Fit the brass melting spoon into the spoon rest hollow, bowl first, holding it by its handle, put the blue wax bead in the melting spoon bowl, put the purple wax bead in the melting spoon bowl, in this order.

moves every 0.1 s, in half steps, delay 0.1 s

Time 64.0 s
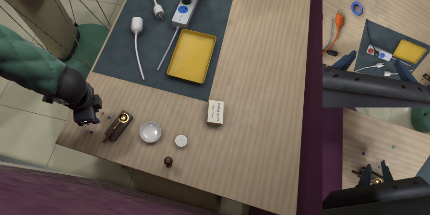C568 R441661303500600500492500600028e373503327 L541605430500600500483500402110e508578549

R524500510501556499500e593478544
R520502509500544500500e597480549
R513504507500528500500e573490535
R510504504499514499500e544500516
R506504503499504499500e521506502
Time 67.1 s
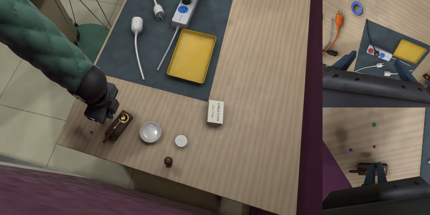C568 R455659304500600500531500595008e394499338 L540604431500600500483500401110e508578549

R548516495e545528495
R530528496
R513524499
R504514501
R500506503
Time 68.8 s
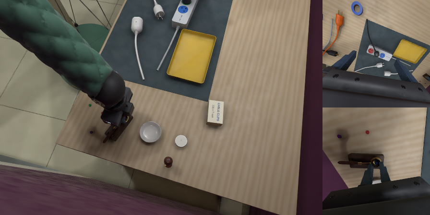C568 R462665303500600500531500595019e402504337 L540605430500600500483500402110e508578549

R487476498
R480472494500496500500
R472476491500492500503e459496484
R456480486500482500500e437502469
R445484481500472500505e413510456
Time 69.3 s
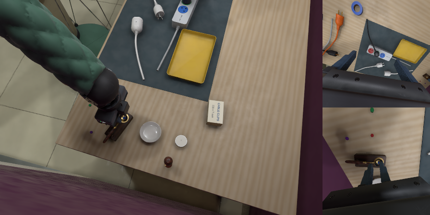C568 R458659301500600500528500596019e391501334 L541605431500600500483500402110e508578549

R437490478500466500500e412514457
R431496477500464500500e421514465
R434500478500464500500e434514472
R434506478499466501504e440516475
R444514482499472501500e452520476
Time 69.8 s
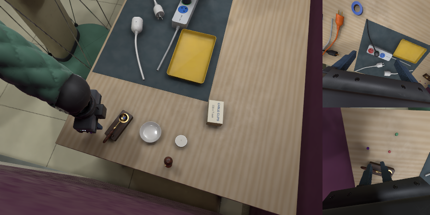C568 R441658295500600501497499600028e369503326 L540605431500600500483500401110e508578549

R458518488500478500500e469520480
R473518492500486500500e488518484
R486514497e500514489
R494506500499498501500
hold
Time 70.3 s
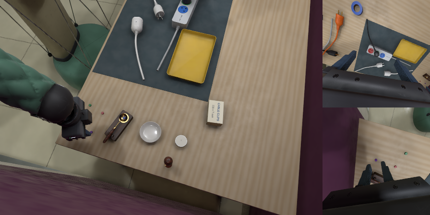C568 R434662292500600500483500599028e364506323 L540605430500600500483500402110e508578549

hold
R499512501
R499526501
R499536501
R500536503
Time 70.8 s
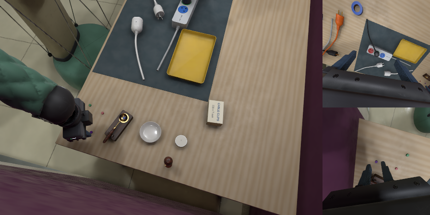C568 R433665292499600500483500598028e367508322 L540605431500600500483500401110e508578549

R500530503
R499518501
R499508501
hold
hold
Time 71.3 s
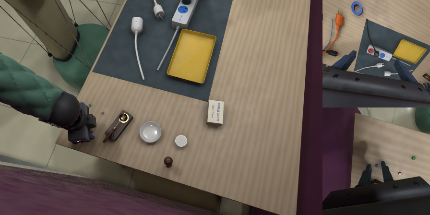C568 R434671292499600500483500598028e369511320 L540605431500600500483500402110e508578549

R497500503499500499480
hold
R499500501500500500500
hold
hold
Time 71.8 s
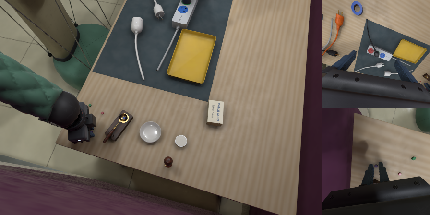C568 R434671292500600500483500598009e369511320 L540605431500600500483500402110e508578549

R497500503500500500497
hold
hold
hold
hold
R504486504
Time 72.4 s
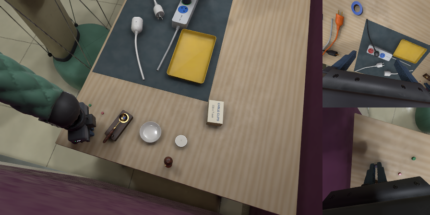C568 R433671292500600500483500598008e369511320 L540605431500600500483500402110e508578549

R511470506
R528448515
R545438523e511474520
R567450532e535482519
R581472538e555496514
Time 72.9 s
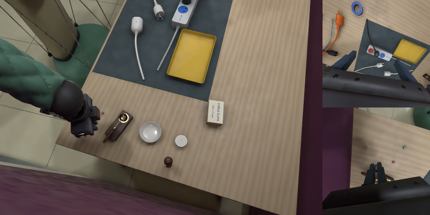C568 R443659296500600500483500598008e371505325 L540604431500600500483500401110e508578549

R580498537e564512505
R570512532e565518501
R548522524e554522495
R531524518e544524494
R514522512e528522492
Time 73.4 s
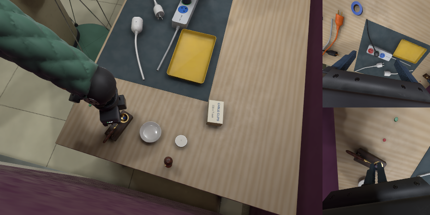C568 R459662303499600500483500598008e384508326 L541605430500600500483500402110e508578549

R506516506e519518493 L497500503
R501510504e511512495
Re509510495
hold
R499498501
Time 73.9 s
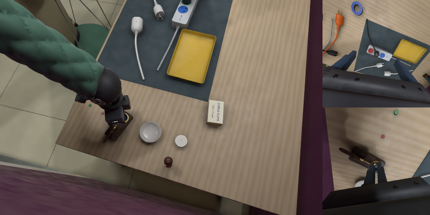C568 R460665304500600500483500598008e386509326 L540605431500600500483500401110e508578549

R499498501500500500511
hold
hold
R499500501
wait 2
R499486501
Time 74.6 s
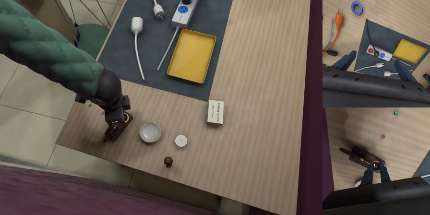C568 R460665304500600500483500598019e386509326 L540605430500600500483500402110e508578549

R497470503499500499510
R493446504 L499500504
R484428507500500500522
R467416509e444456523
R454414513500500500521e432454524
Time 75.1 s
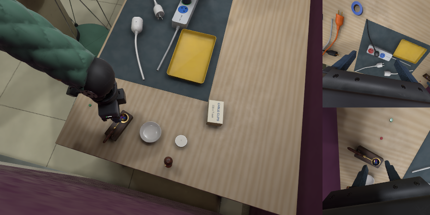C568 R457650304500600500483500598049e376501330 L541605431500600500483500401110e508578549

R443420516e408470511
R440434516500500500520e408482505
R445452515e430482511
R453462512501500501521e457480516
R467474509e474488511
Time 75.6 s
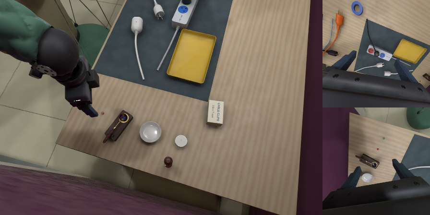C568 R443634308501600500483500598110e355492335 L540605431500600500483500401110e508578549

R479486507e487496504
R487494504e497500500
Re504502499
hold
hold
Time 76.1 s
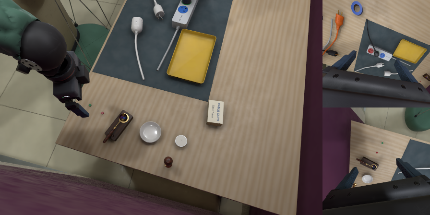C568 R440632308500600500483500598110e352491336 L540605430500600500483500402110e508578549

hold
hold
hold
R501500504
hold
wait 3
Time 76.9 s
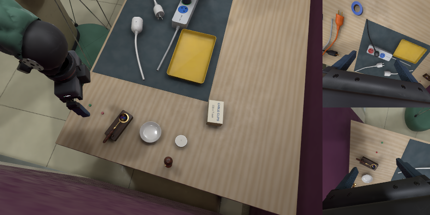C568 R441632308500600500483500598110e352491336 L541605431500600500483500401110e508578549

hold
hold
hold
hold
hold
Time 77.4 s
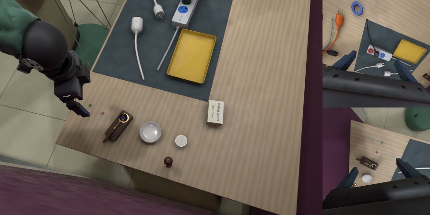C568 R441632308500600500483500598110e352491336 L541605431500600500483500401110e508578549

done
